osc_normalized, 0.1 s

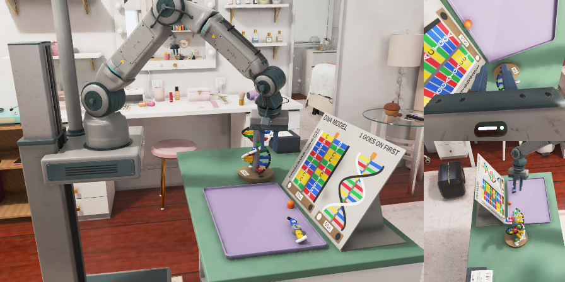R 573 -192 949, 10 31 -95, -95 30 0, 26. Base. Camera 259 -1268 1319, 12 95 -30, 99 -13 -2

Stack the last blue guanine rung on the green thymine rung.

[0.023, -0.126, -0.087, -0.007, 0.013, 0.033, 0.53, 0.000, 0.000, 0.000]
